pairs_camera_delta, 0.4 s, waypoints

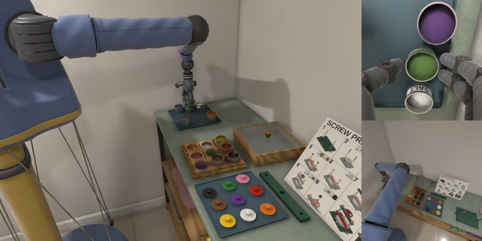R 54 -99 1646, 6 88 48, -24 -45 86, 57, tips 0 -41 177, 15 39 178, -15 39 178. Camera 749, -6 -88 -47

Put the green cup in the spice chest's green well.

position x=+0 y=+0 z=+0 rotation rx=+0.0 ry=+0.1 rz=+0.0 grip=-11 thumb thumb_x=+0 thumb_y=+5 thumb_z=+0 index index_x=+0 index_y=-5 index_z=+0 middle middle_x=+0 middle_y=-7 middle_z=+0
